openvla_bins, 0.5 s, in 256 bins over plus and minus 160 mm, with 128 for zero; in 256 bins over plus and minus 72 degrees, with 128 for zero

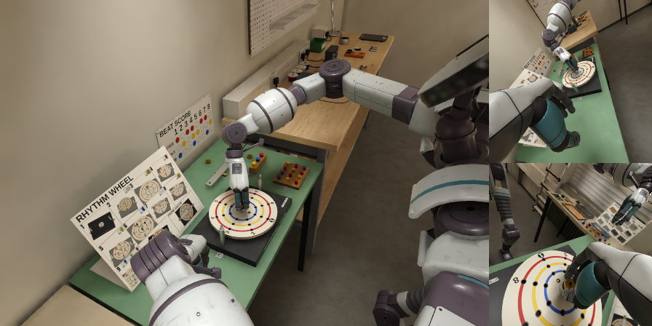R -8 142 1188, 5 79 61, -1 61 -79, 17, tips 22 41 152, 35 78 154, 9 77 154. L -119 285 811, 2 80 60, -5 60 -80, 42, tips 22 -27 153, 34 -89 154, 9 -89 154. Base. Camera 923, -4 -80 -60

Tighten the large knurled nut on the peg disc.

130 128 129 131 177 164 3 128 128 128 128 129 129 128 128 128 128 128 128 128 128 128 91 128 128 128 128 128 128 128 128 128 128 128 128
